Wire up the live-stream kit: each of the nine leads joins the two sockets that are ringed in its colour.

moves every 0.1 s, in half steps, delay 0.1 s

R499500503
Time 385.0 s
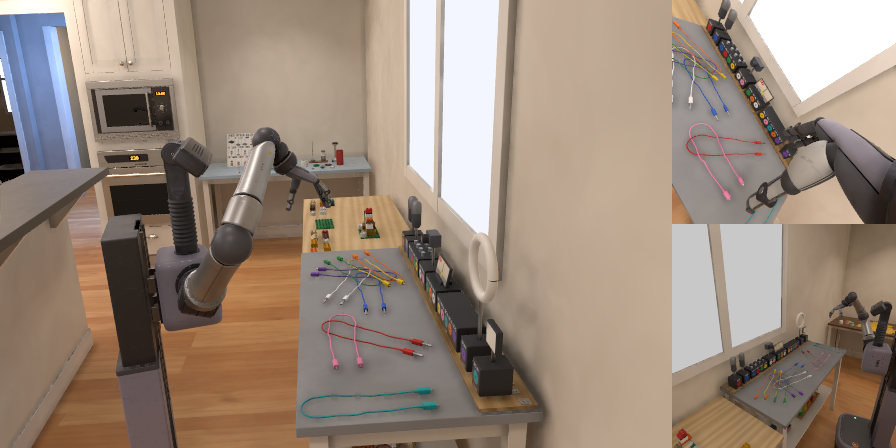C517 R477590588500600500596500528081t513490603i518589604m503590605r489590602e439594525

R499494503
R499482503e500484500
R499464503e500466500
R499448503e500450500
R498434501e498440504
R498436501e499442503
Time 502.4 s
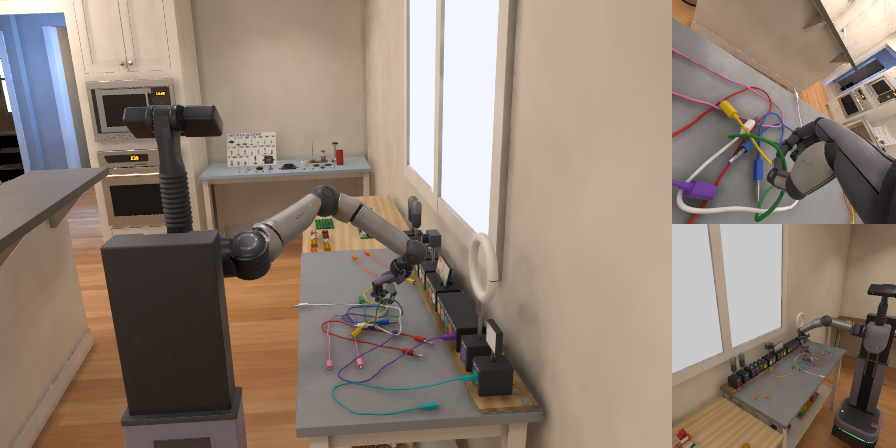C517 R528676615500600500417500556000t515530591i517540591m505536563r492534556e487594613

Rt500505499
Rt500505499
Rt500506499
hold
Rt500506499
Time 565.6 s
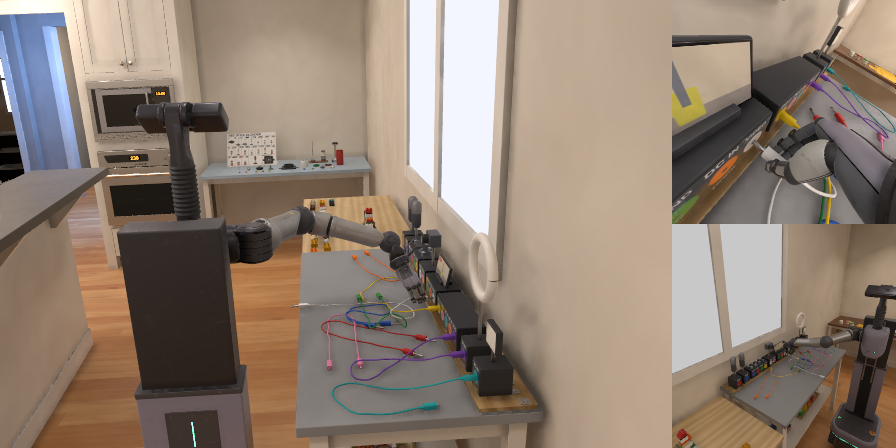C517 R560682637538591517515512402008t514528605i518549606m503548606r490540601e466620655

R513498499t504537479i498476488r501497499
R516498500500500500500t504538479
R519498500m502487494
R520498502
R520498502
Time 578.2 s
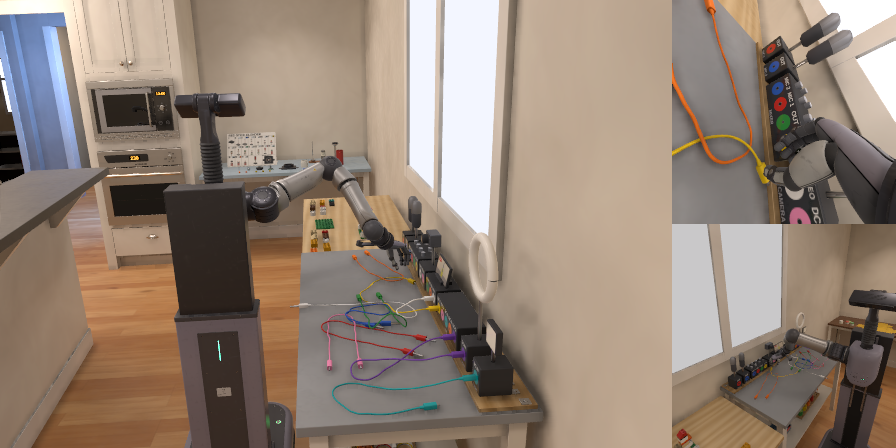C517 R551679700524597498566485573022t513522605i518557606m503555605r489556602e491593727

Rt500476501i496526500m501482474r502481480
Rt500472498i495526497m501485466r502479464
Rt501479497m501494472r503490465
Rm501498486r501497478
Rm501499495r499501490
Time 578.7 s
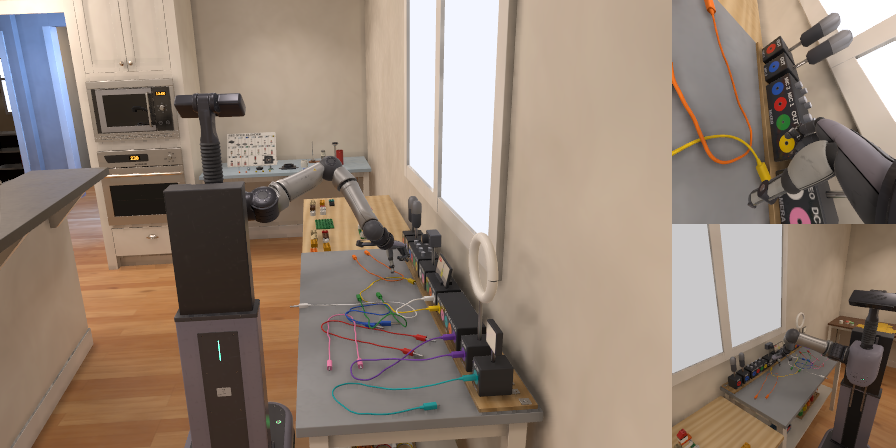C517 R551679700524597498566485573059t513491604i513588604m505536565r492534561e491593727

Ri500501500m500500497r500500495
hold
hold
Rt500502501r500500499
R500500500t500514501i500491501
R502504499500502500500t500511501i500489501
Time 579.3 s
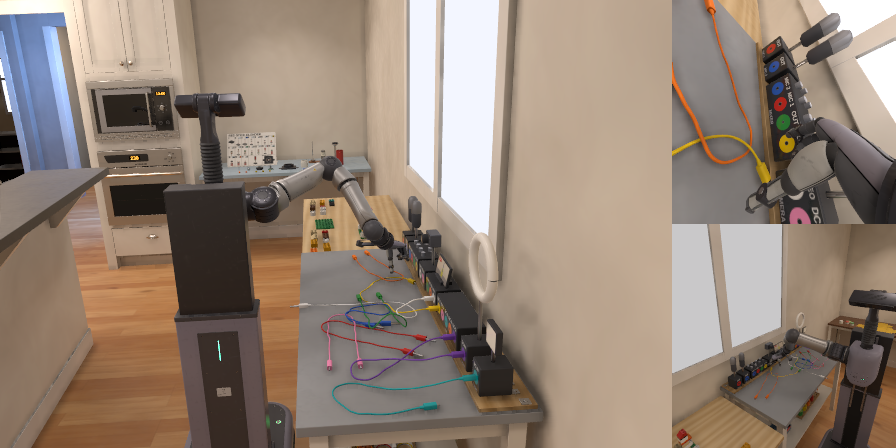C517 R551679700524597498566485573059t513490604i513588604m505536562r492534556e491593727

R504506500500504500500t500511501i500488501
R506506499i500487500
R506504499500504500500t500505498i500487500
R506504499t500507499i500488500
R506504499499504498500t500509499i500488500
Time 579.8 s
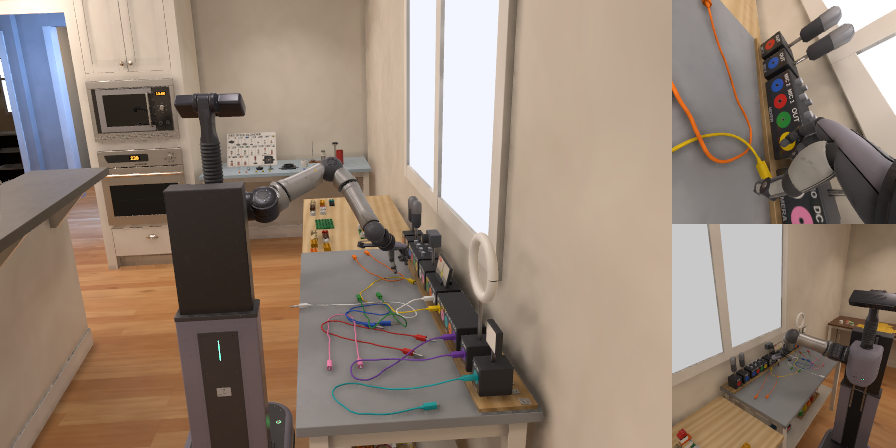C517 R552680699524597497568485572031t513507604i513565605m505536562r492534555e491594726

R506504499499504498500t500510500i500490500
R506504499500504500500t500511500i500495500
R507504500500504500500t500510500i500497500
R507506500t500502500i500495499
R507506500500504500500t501512497i502484495m500500498r500500498
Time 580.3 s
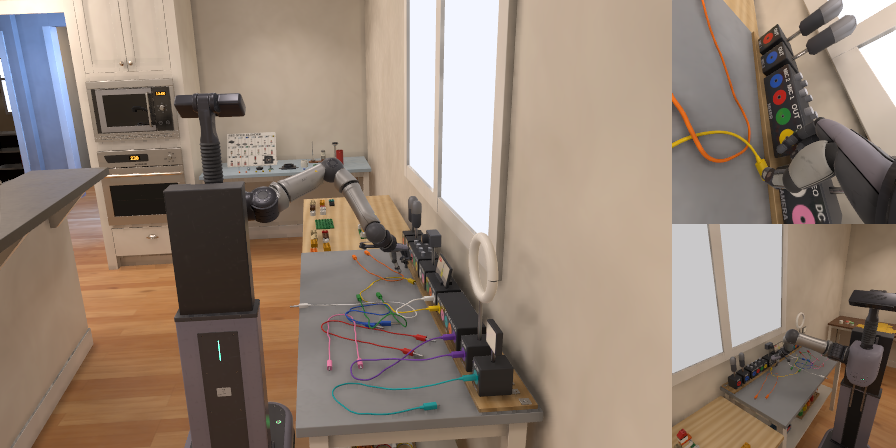C517 R554682699524597496570485570013t513520604i513555605m505536562r492534555e492595725

R511512498500504500500t500502500i500499500m500501500r499500500
R515520498500506500500t500512497i501491497m500500499r500500499
R518530499t499498501i499508502m500500501r500500501
R518536499
R513538499
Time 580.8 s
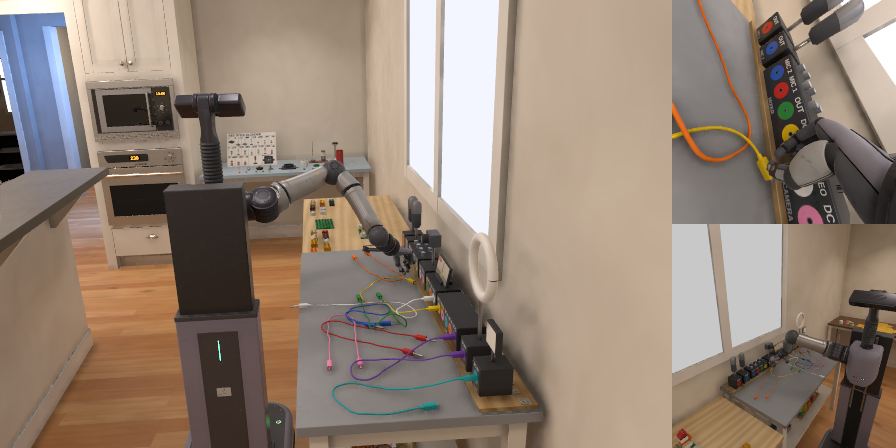C517 R557687699524597496572485568006t513526604i513552604m505536562r492534555e494598723

R507536500
R504528502
R501518502
R500510500
hold
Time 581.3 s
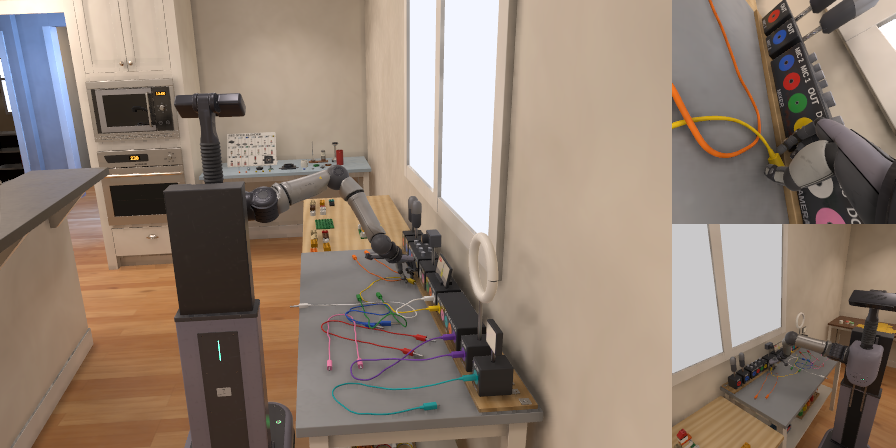C517 R559692699524597495572485568010t512523604i513555605m505536562r492534555e496601720

hold
hold
R502500499497506502500t500504500i500496500
R503500498494510506500
R503500498494510506500i500496500
R500500500t500503500i500496500
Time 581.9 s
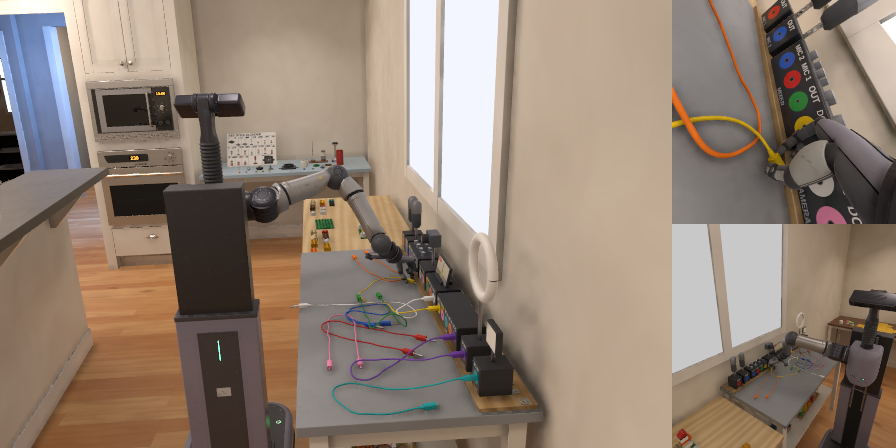C517 R559692698522597493575488566005t512527604i513552605m505536562r492534555e496600721

Rt500501500i500498500
R496498500498500501500t501507498i501492497m500500499r500500499
R492492502502494503500t502514495i503487494m500500497r500500497
R486486508505488509500t502516494i503485494
R479478515509480515500t502513496i502488496m500500497
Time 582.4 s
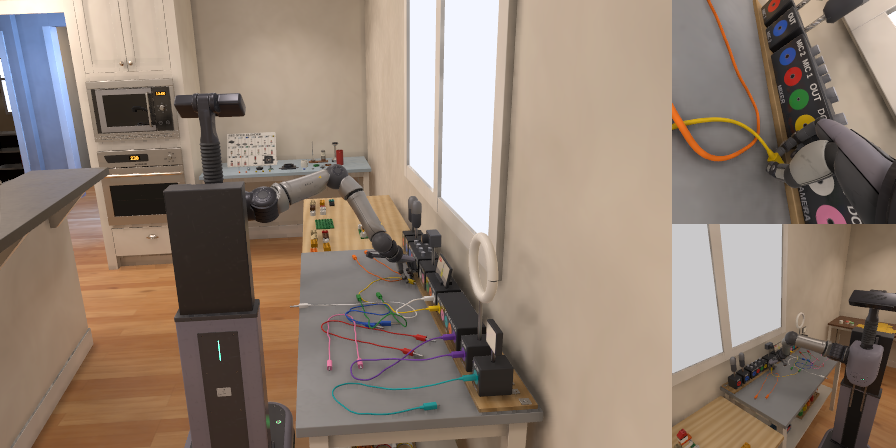C517 R558692699520598492575490566002t513528604i514550605m505537560r492534553e496600722

R471472522511470522500t501507498i500493498m500500497r500500498
R466472530508454521500t501506498i500494498r500500498
R464476538504440519500m500500497r500500498
R466482541501430513500r500500498
R467486543501424509500m500500498r500500498e505506492
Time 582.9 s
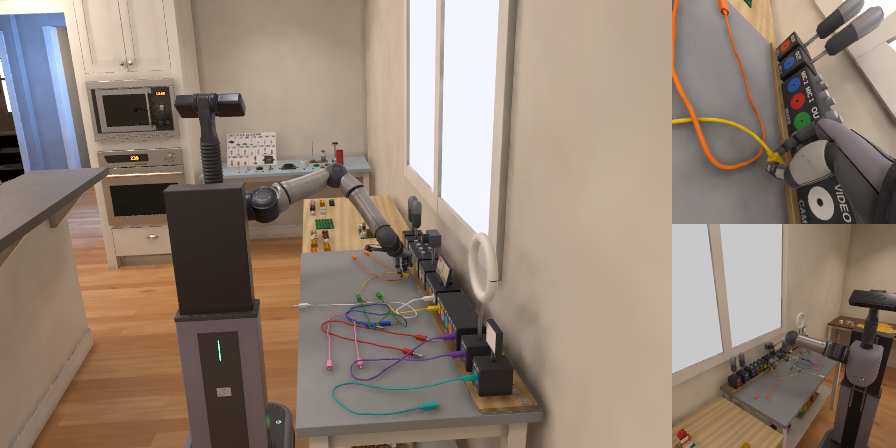C517 R552687705508600501554495584003t512528604i513550605m505537556r492534550e495599721

R470488544499422505500e507508491
R470490544498422504500m500501498r500501499
R473490544498424504500
R471490545498424504500
R471490545498424504500
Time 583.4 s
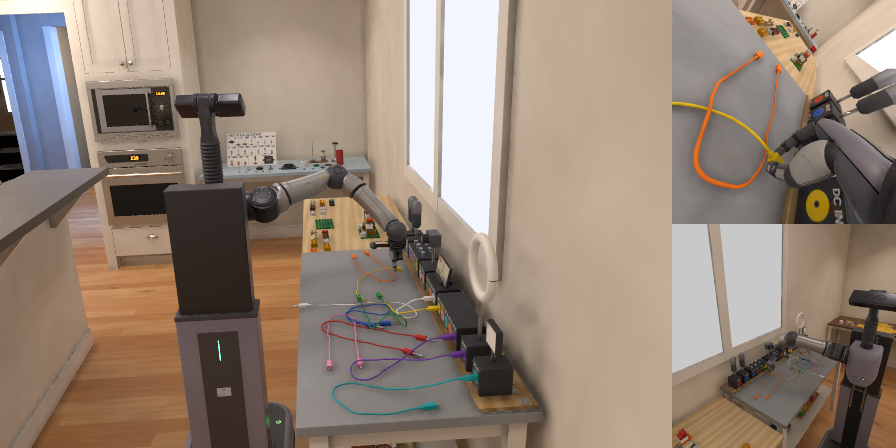C517 R546685714502600502501498600003t512528604i513550605m505538554r492535548e496601721

R470492544497422502500
R472496543497422502500
R472502543498422501500
R471504541500424500500
R471506541500424500500e497514511
